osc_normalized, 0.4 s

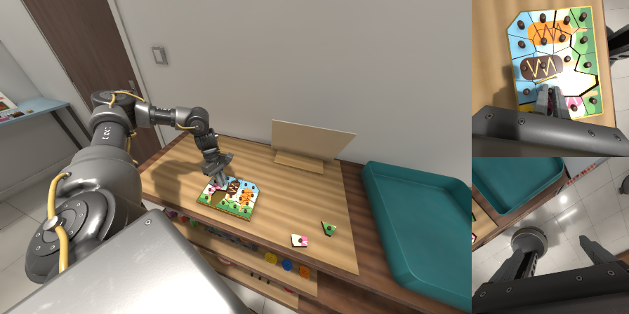R 421 -426 321, 0 0 -100, 0 -100 0, 110. L 421 396 46, -1 -34 -94, -100 2 0, 10. Base. Head 41 39. Camera 115 56 567, 59 50 -64, 65 -76 0

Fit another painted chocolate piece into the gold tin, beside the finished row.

[0.000, 0.000, 0.000, 0.000, 0.000, 0.000, -1.00, 0.001, -0.002, -0.003, 0.000, 0.000, 0.000, 0.56, 0.000, 0.000, 0.000, 0.000, 0.000]
